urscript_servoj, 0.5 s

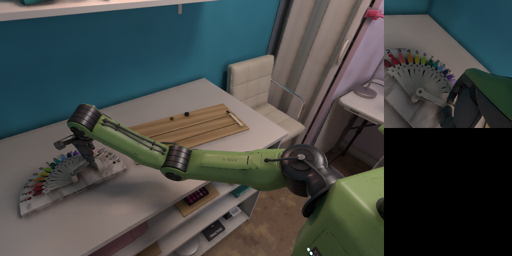R joints 61 35 61 -103 33, 599 -521 77, -10 13 -99, 46 -88 -16, 0, tips 17 35 107, 19 55 107, 7 43 70, -10 40 63. Torso joints 555. Base. Camera 443 68 659, -26 -72 -64, -95 30 4
servoj([1.0590, 0.6160, 1.0622, -1.8015, 0.5825])
rq_move(255)
set_thumb([0.017, 0.035, 0.107])
set_index([0.019, 0.055, 0.107])
set_middle([0.007, 0.043, 0.070])
set_ring([-0.010, 0.040, 0.063])
set_torso([0.555])
set_base([0.000, 0.000, 0.0000])

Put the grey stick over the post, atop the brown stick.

servoj([1.0477, 0.6150, 1.0520, -1.7825, 0.5881])
set_thumb([0.018, 0.036, 0.106])
set_index([0.019, 0.054, 0.107])
set_middle([0.007, 0.043, 0.071])
